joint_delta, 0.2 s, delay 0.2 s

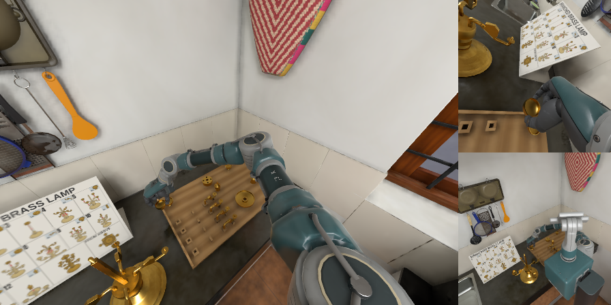R joints 82 37 -104 77 113 -39 -39, 611 -75 114, -2 1 -100, 42 91 0, 25, tips 15 18 124, 15 70 125, 6 45 63, -10 41 57, -21 41 51. Torso joints 862. Base. Head -40 38. Camera 122 -59 700, 60 -51 -62, -64 -77 0

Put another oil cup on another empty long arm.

R567382469515449510682485t501519496i503482495m500500500r500500500l500500500 T503 B500500500
